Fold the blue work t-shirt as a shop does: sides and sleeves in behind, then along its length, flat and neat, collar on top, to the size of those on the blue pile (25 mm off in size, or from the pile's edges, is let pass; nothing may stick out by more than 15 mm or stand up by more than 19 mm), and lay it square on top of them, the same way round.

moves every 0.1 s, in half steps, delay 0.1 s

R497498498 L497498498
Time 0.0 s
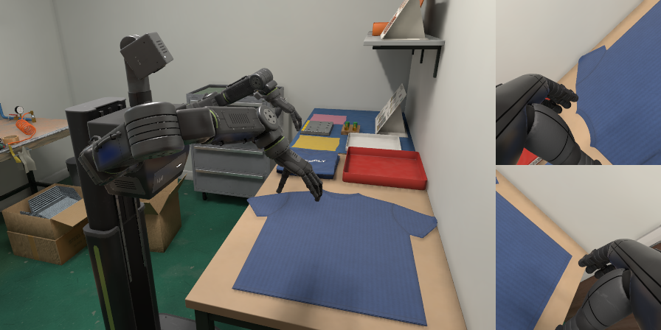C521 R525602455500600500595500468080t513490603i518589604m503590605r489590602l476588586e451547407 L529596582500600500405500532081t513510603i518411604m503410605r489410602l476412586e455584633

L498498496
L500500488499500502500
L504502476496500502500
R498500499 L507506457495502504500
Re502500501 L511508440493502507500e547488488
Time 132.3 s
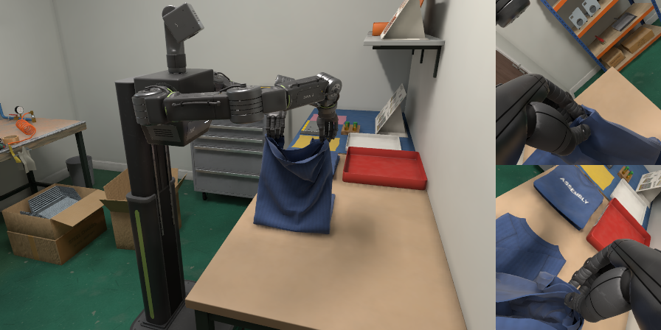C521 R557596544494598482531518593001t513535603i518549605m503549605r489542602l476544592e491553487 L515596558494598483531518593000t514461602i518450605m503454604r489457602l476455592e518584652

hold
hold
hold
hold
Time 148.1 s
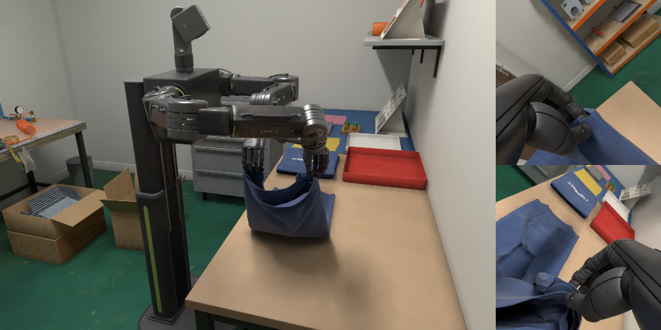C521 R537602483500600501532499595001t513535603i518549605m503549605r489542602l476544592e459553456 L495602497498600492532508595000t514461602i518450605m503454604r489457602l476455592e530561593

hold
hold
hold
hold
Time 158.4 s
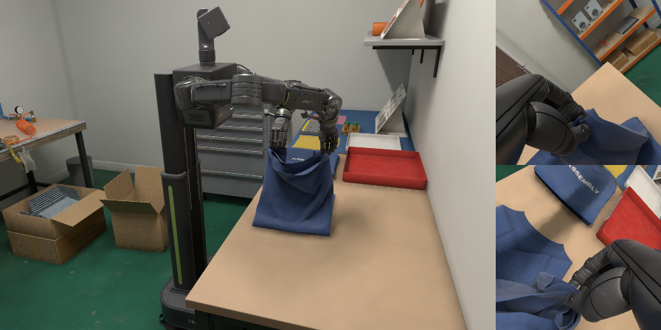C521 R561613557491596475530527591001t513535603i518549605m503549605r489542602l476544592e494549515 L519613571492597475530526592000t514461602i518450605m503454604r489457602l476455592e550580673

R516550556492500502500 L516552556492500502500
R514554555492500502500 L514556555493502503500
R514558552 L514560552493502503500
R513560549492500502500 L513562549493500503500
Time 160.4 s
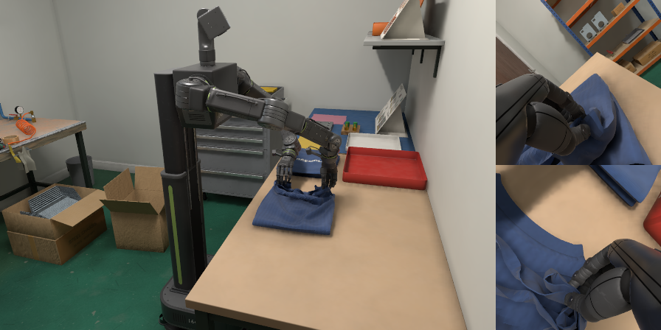C521 R570660583485589457528545584001t513535603i518549605m503548605r489542602l476544592e515575549 L527660597485589457528545585000t514461602i518450605m503454604r489457602l476455592e529606703

L497510501
hold
hold
hold
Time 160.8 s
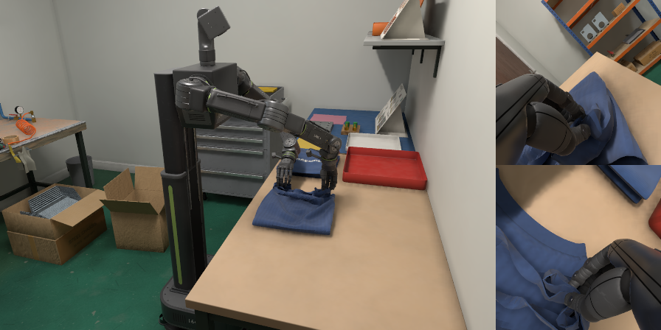C521 R570663583485589456528546584001t513535603i518549605m503548605r489542602l476544592e515577551 L527663598486589456528546584000t514461602i518450605m503454604r489457602l476455592e527608703

hold
hold
R497498498
L498500496
hold
R497498498
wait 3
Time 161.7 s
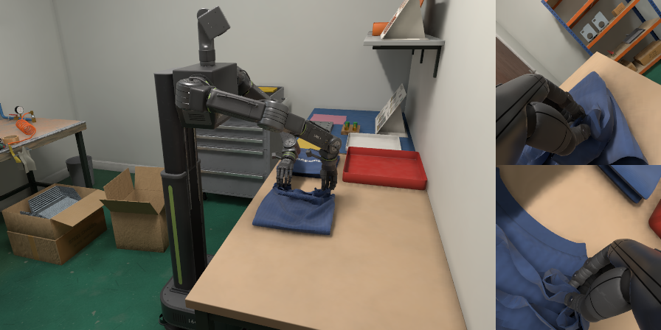C521 R570663583485589456528546584001t513535603i518549605m503548605r489542602l476544592e515577551 L527663597486589456528546584000t514461602i518450605m503454604r489457602l476455592e527609703

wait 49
R497500501t502519491 L497498501t501488495i499512496m500503499
R499500502t501513495i499490497m500495498r500502500l500502500 L499498502502500501500t501490496i499511496
R499500504503500499500t500502499i500497498m500499499r500505500l500505500 L499500504503500499500t500494498i499509497m500501500r500499500l500499500e510490499
R499500504504500498500t499494501i500501500m500502500r500507500l500506500 L499500504t500504501i500503499m500498500r500495500l500495500e510488499
R498498506t499492501i500503500m501504500r500508500l501506500 L501500506504500498500t499511503i500499500m500495501r500493500l500493500e510488499
R498498506504500498500t499492501l500505500 L501498506506500499500m500496501r500494500
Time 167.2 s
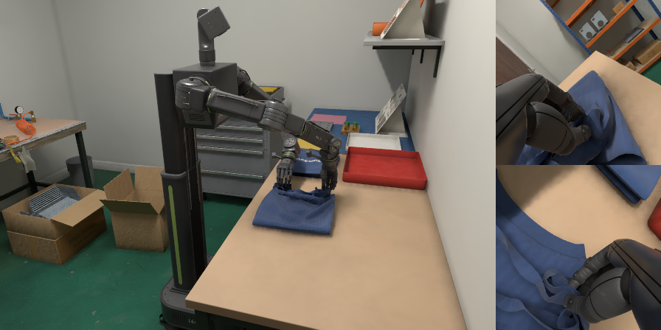C521 R570663584486589457528545585005t513532604i518549605m503549605r489548602l477549592e515578551 L527663598486589457528545585000t513463603i518450606m503453605r489454602l476452592e528607703

R498498506507500497500t500494501i500504500m500504500r500505500l500506500 L498498506507500497500t499512502i500496500m500494501r500493500l500494500
R500498507507500497500t500497500m500502500 L498498506507500497500t500504500i500498500m500498500r500497500l500498500
R500498507508500498500t500497500i500503500m500503500r500504500l500504500 L498498506507500497500t500505500i500496500m500496500r500495500l501495500
R498498506507500497500i500502500m500502500 L500498507507500497500t500501500i500499500m500499500r500499500l501498500
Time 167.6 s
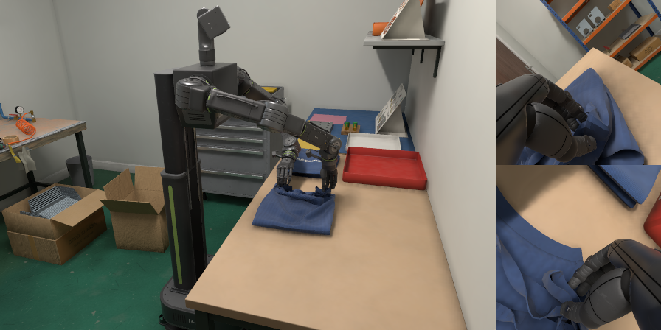C521 R570663585487591460529542586016t512525604i517553605m504553605r489554602l477555592e514578550 L527663599487591460529542586014t512474605i518448605m503447605r489447602l476446592e530605703

R498498506508500498500t500497500i500504500m500504500r500504500l500504500 L503498507508500498500t500504500i500495500m500496500r500495500l500495500
R500498507509500497500i500503500r500502500 L502498508509500497500t500501500i500498500m500498500r500498500l500498500
R501496510509500497500t500496500i500504500m500504500r500504500l500504500 L502494508509500497500t500505500i500495500m500495500r500495500l500495500
R502492511511500495500t500497500i500502500m500502500r500502500 L501492510512500496500t500501500i500499500m500499500r500499500l500499500
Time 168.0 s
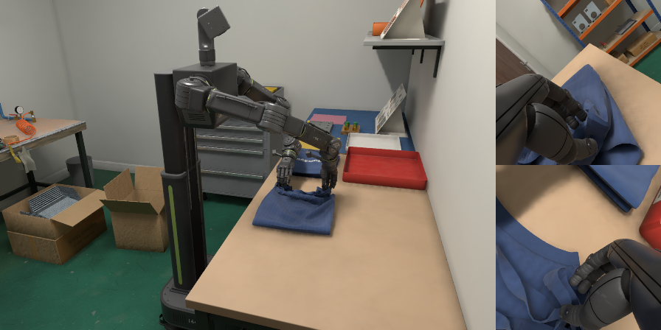C521 R571663586488593464529538588022t512522604i517557605m504557605r489558602l477559592e514579549 L528663601488593464529538588021t512477605i518444605m503444605r489443602l477442592e532603703

R501490510512500496500t500496500i500503500m500503500r500503500l500503500 L502490508512500496500t500504500i500496500m500496500r500496500l500496500
R500488507513500494500 L501488510512500496500t500503500
R499484502513500494500 L500486507512500496500
R497482498513500494500 L498482506512500496500
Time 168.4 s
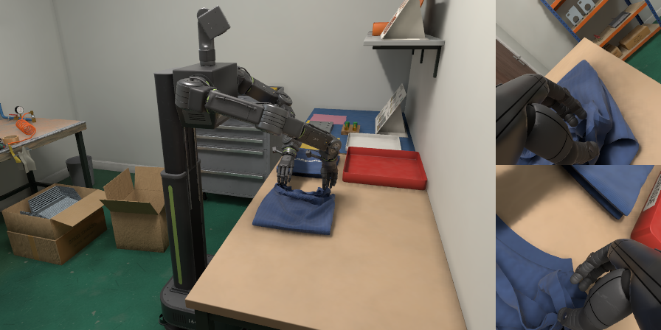C521 R572661588490595470530531590029t512518604i518560605m504560605r489561602l477562592e513579548 L529661603490595470530531590028t512481605i518440605m503440605r489439602l477438592e535599703

R496476495512500496500 L499476504515502495500
R494472494512500496500 L498472506515500495500
R494466491514500497500 L501466506513500494500
R493462488515500495500 L500462507513500494500e518466498
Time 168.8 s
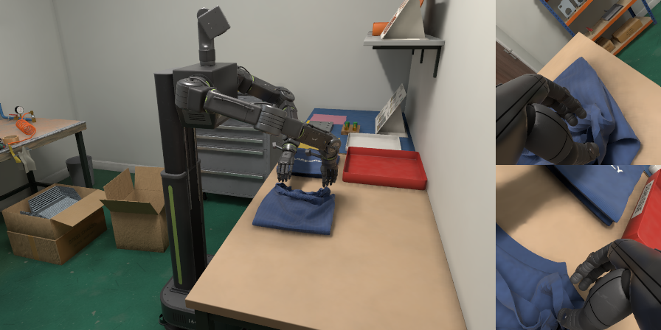C521 R571658588493597477531524592030t512518604i518561605m504561605r489561602l477562592e512578543 L529658604493597478531524592030t512482605i518439605m503439605r489439602l477437592e538594703

R492456483515500495500 L499456504513500494500
R490454482513500494500 L499452504515500495500
R488448478515500495500 L498448503515500495500
R488448478514500497500 L498450503514500497500
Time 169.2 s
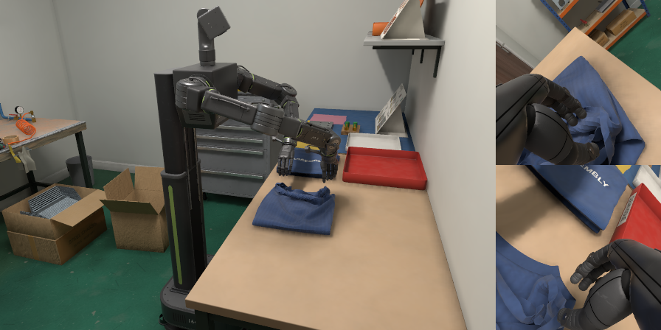C521 R571651586495599485531516594030t512518604i518561605m504561605r489561602l477562592e509576536 L529651605495599485531515594030t512482605i518439605m503439605r489439602l477437592e540589703

R492460483 L498462503509500497500
R495478489506500499500
hold
hold
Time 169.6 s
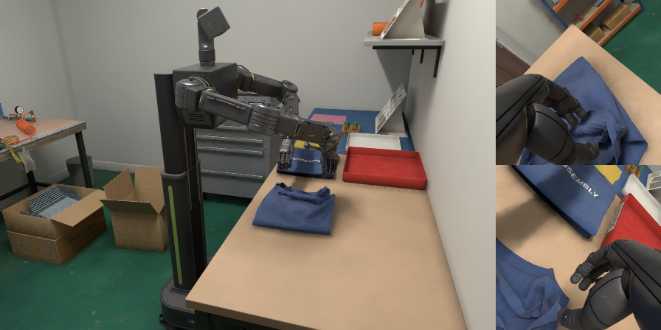C521 R570645583497599490532510594030t512518604i518561605m504561605r489561602l477562592e506574530 L530645606497599490531510594030t512482605i518439605m503439605r489439602l477437592e542585703

hold
hold
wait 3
R490504493506500499500t500498500i500502500m500502500r500503500l500503500 L495500485506500499500t500502500i500498500m500498500r500499500l500498500
R484508487512500496500t500497500i500503500m500503500 L493502471512500496500
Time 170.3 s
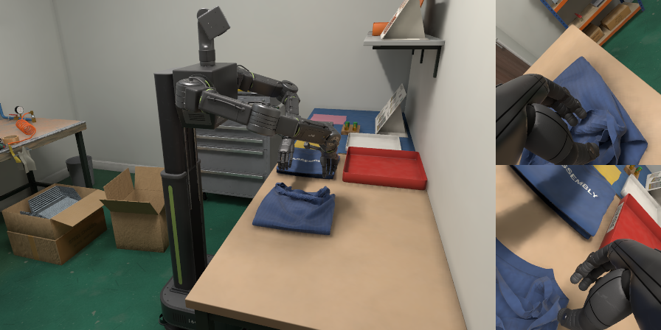C521 R570645583497600491532510594030t512518604i518561605m504561605r489561602l477563592e506574530 L530645606497599490531510594030t512482605i518439605m503439605r489439602l477437592e542585703

R479512481516500494500t500496500i500504500m500504500r500504500l500504500 L490504460518500495500t500505500i500496500m500496500r500496500l500496500
R479512477517500492500t500498500i500502500m500502500r500502500e470522469 L490508457519500493500t501502500i500499500m500499500r500498500l500499500
R478514479519498493500t500496500i500504500m500504500r500504500l500504500 L490510457519500493500t501505500i500496500m500495500r500495500l500495500
R480514480519500493500t501498500i500502500m500502500r500502500l500502500 L492510461519500493500t500501500i500499500m500498500r500498500l500498500
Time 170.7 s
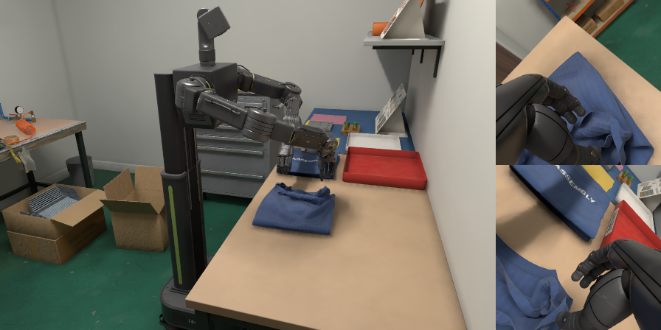C521 R567647581500600499532501595037t512514604i518564605m503565605r489565602l476567592e502577525 L529646600499600500531501595036t512485605i518436606m503436605r489436602l477434592e545586695

R480516482519500493500t501496500i500504500m500504500r500504500l500504500 L493512464519500493500t500505500i500495500m500495500r500495500l500495500
R482516483519500493500i500502500m500502500r500502500l501502500 L493512467517500492500t500502500i500498500m500499500r500499500l500499500
R484516485518500495500t500496500i500504500m500503500r500503500l501503500 L493514471517500492500t500504500i500496500m500496500r500496500l500496500
R484518487518500495500t500498500i500502500 L492516473517500492500t500502500i500498500m500499500r500498500l500499500
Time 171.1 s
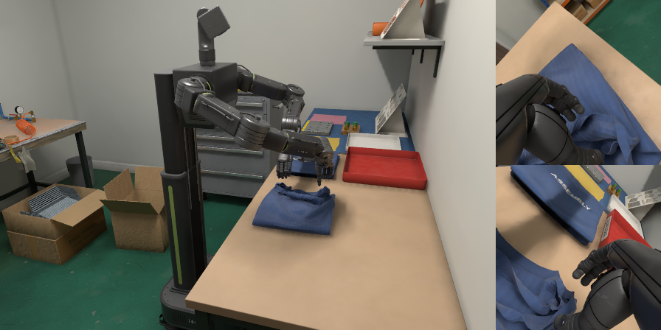C521 R565650578503599510531490594045t513511604i518568605m503568605r489569602l477571592e496582521 L528649594503599510531489594044t513489605i518432606m503432606r489432602l477430592e547586684

R485520486518500495500t500497500i500503500m500503500r500503500l500502500 L495518475519500493500t500503500i500496500m500497500r500496500l500497500
R486520488519500493500 L495522475518500495500i500498500
R487522487519500493500t500497500i500502500m500502500r500502500l500502500 L495524478518500495500t500503500i500497500m501497500l500498500
R489524488519500493500i500502500m500502500r500502500l500502500 L495526478519500493500t500503500m501497500r500498500l500498500
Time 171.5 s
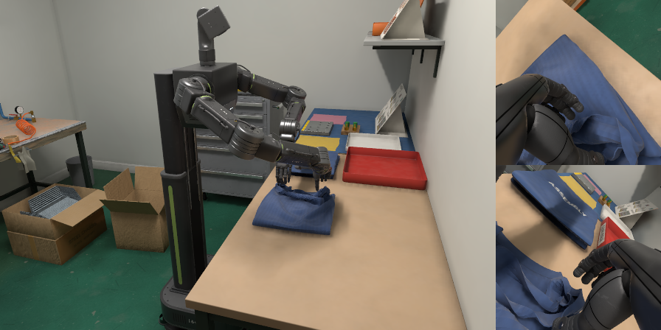C521 R563653576507598520531479593051t513508604i518571605m503571605r489572602l477573592e492588519 L527652590507598520531479593050t512492605i518429606m503429606r489428602l476426592e548587674

R489526491519500493500t500498500 L494530480519500493500m500498500
R489526491519500493500i500502500m500502500r501502500l500501500 L496532481517500492500i500499500m500498500
R489528491519500493500t500499500i500501500 L495536485517500492500i500499500
R491528492516500494500r500501500 L496534488516500494500
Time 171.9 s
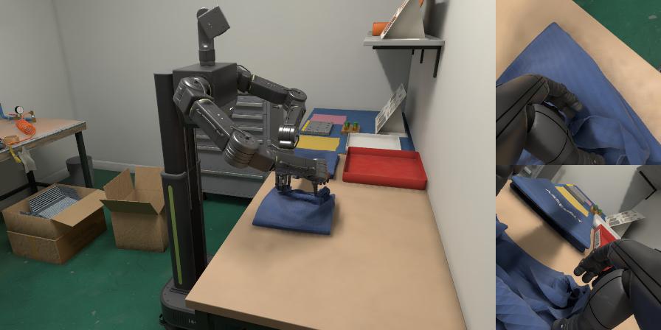C521 R561657574510595530530468590055t513506604i518573605m503573605r489574602l477575592e487595519 L527657587510595531530468590055t512494605i518427606m503427606r489427602l477426592e547588665

R493520496512500496500 L497524491512500496500
hold
hold
hold
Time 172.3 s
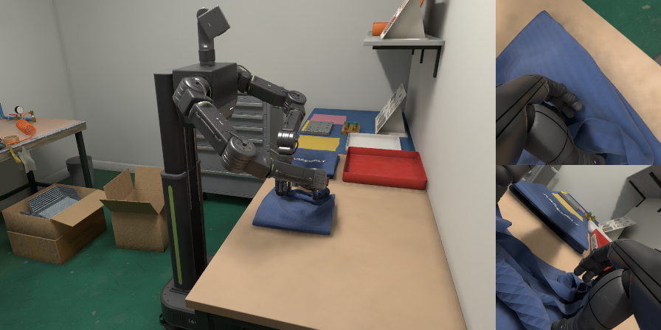C521 R561660573512592537529461587055t513505604i518573605m503574605r489574602l477575592e485600521 L527661586512592537529461587055t512494605i518427606m504426605r489427602l477426592e546590659

hold
hold
L499500502
R498500503 L499500504
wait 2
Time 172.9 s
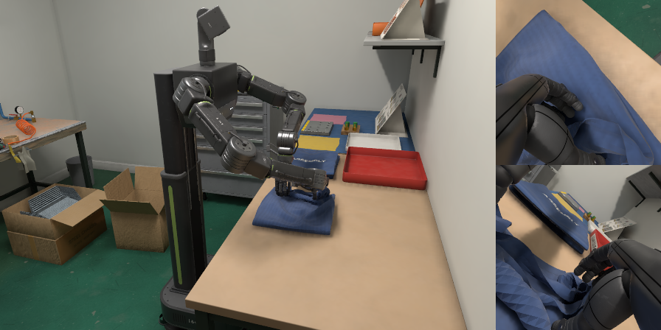C521 R561661573512592537529461587055t513505604i518573605m503574605r489574602l477575592e485600521 L527661586512592537529461587055t512494605i518427606m504426605r489427602l477426592e546590659

hold
R499498502
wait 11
R496488499
R492480497e497486486
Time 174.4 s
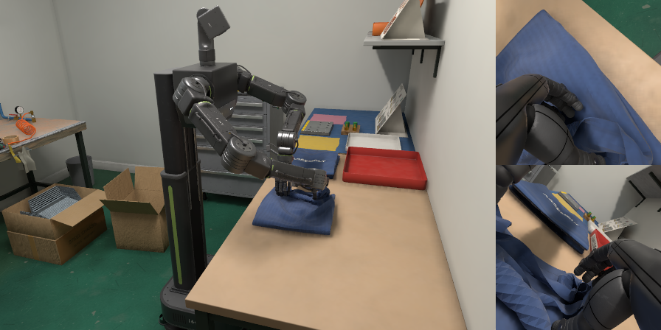C521 R561661573512592537529461587055t513505604i518573605m503574605r489574602l477575592e485600521 L527661586512592537529461587055t512494605i518427606m504426605r489427602l477426592e546590659

R488476492e495482482 Le502494497
R486480488
R485488483
R483498479
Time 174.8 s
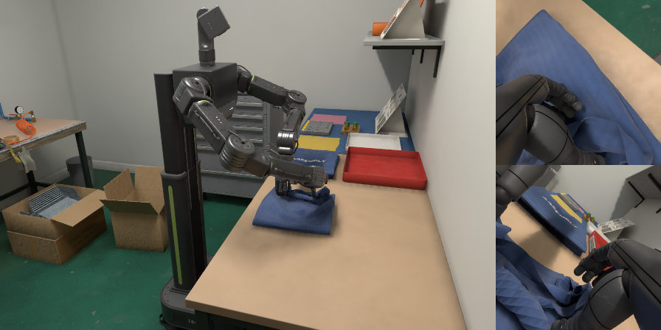C521 R559657572512592537529461587055t513505604i518573605m503574605r489574602l477575592e484598518 L527661586512592537529461587055t512494605i518427606m504426605r489427602l477426592e546589659

R479504477
R481508478
R485510483
R489512488
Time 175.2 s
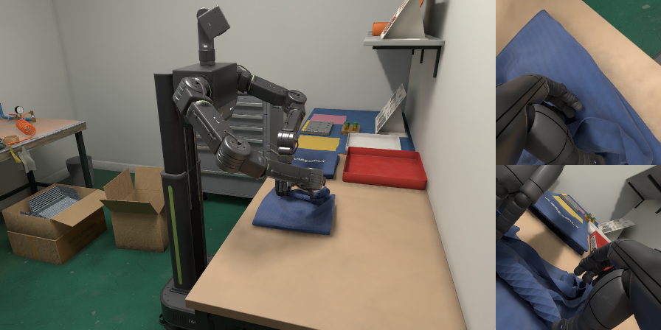C521 R556658568512592537529461587055t513505604i518573605m503574605r489574602l477575592e481598516 L527661586512592537529461587055t512494605i518427606m504426605r489427602l477426592e546589659

R493514493
R494514498
R496510499
hold
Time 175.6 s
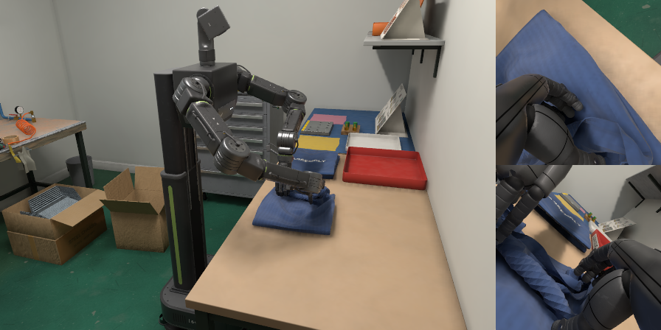C521 R555661566512592537529461587055t513505604i518573605m503574605r489574602l477575592e480599516 L527661586512592537529461587055t512494605i518427606m504426605r489427602l477426592e546589659

hold
hold
R501498506 L498500503
R502498511 L500500507
R506498516 L500500512
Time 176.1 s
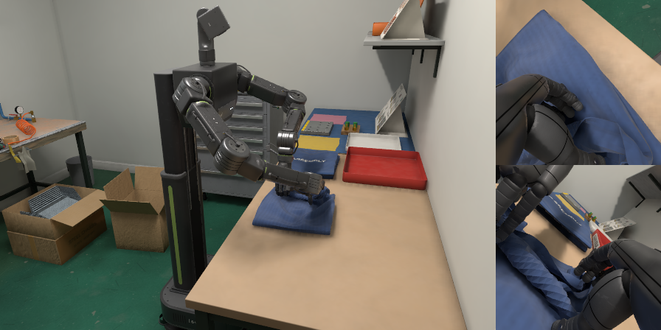C521 R555661566512592537529461587055t513505604i518573605m503574605r489574602l477575592e480599516 L527661586512592537529461587055t512494605i518427606m504426605r489427602l477426592e546589659

R509498523 L501500517
R515498529 L502500523
R517498535 L504500527
R520500539 L505500529
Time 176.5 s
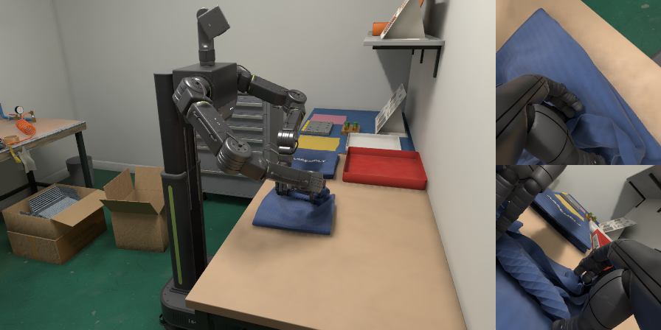C521 R557661570512592537529461587055t513505604i518573605m503574605r489574602l477575592e482600518 L527661589512592537529461587055t512494605i518427606m504426605r489427602l477426592e547589661

R520500542e528502523 L504500531
R521500545e530500524 L502500533
R521498545 L502500533
R520498542 L504500531
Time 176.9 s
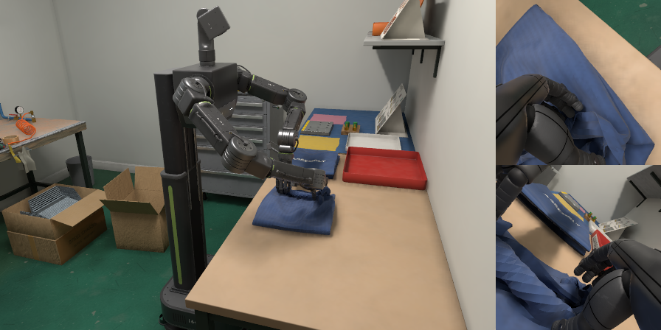C521 R561661576512592537529461587056t513505604i518573605m503574605r489574602l477575592e486600521 L528661593512592537529461587055t512494605i518427606m504426605r489427602l477426592e547589665

R519498541 L505500529
R517498535 L504500527
R515498532 L502500523
R511498524 L501500517
